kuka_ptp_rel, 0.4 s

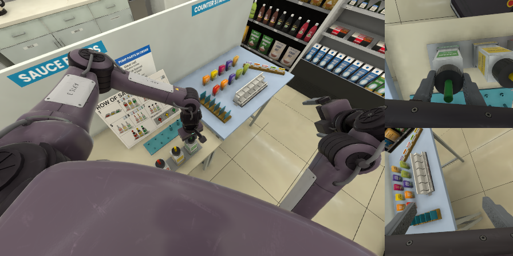R joints 6 -2 9 135 18 -102 23, 494 -290 1192, 64 0 -77, -58 -65 -49, 110. L joints 81 32 -114 100 -63 -13 26, 414 126 923, 0 0 -100, -76 66 0, 43. Torso joints 886. Base. Camera 119 21 1580, 47 16 -87, 31 -95 0

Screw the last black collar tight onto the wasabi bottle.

R: PTP_REL {A1 0.20, A2 0.10, A3 0.01, A4 0.00, A5 -0.01, A6 -0.22, A7 0.06}
L: PTP_REL {A1 3.21, A2 -1.05, A3 -4.06, A4 0.70, A5 2.60, A6 2.03, A7 -19.40}
L: GRIP(36.8)
SET_torso({t1 -1.2})
